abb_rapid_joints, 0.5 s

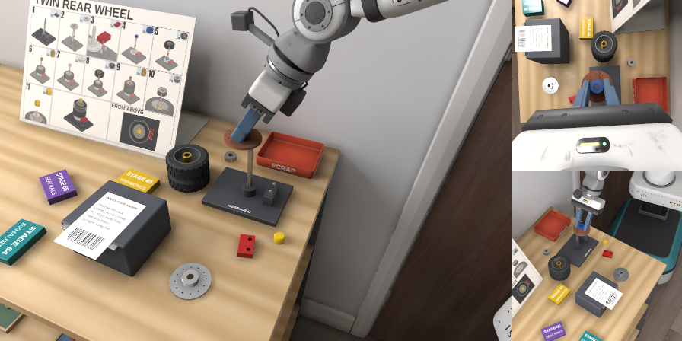R joints 19 18 100 8 34 165, 641 -183 173, 46 -8 -88, -17 -99 0, 25. Torso joints 317. Camera 553 304 492, 10 -77 -63, -99 -17 4
MoveAbsJ [19.1,18.4,100.3,8.0,33.8,165.1], vmax, fine, tool0;
g_MoveTo 25.1;
Set_torso [317.2];

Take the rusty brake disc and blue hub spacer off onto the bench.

MoveAbsJ [12.5,26.4,103.3,14.7,23.0,156.0], vmax, fine, tool0;
g_MoveTo 0.4;
